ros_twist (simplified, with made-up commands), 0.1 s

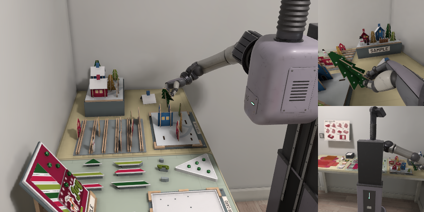R 266 -545 49, 33 75 -58, 90 -43 -5, 0, tips 13 32 105, 20 43 105, 6 44 105, -8 36 49. Base. Camera 450 728 614, -10 -90 -43, -99 10 1

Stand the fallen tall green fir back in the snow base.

twist: {linear: {x: -0.001, y: 0.000, z: -0.009}, angular: {x: 0.00, y: 0.00, z: 0.00}}
gripper: {position: 0.000}
thumb: {thumb_x: 0.000, thumb_y: 0.000, thumb_z: 0.000}
index: {index_x: 0.000, index_y: 0.000, index_z: 0.000}
middle: {middle_x: 0.000, middle_y: 0.000, middle_z: 0.000}
ring: {ring_x: 0.000, ring_y: 0.000, ring_z: 0.000}
cmd_vel: {linear: {x: 0.000, y: 0.000}, angular: {z: 0.00}}
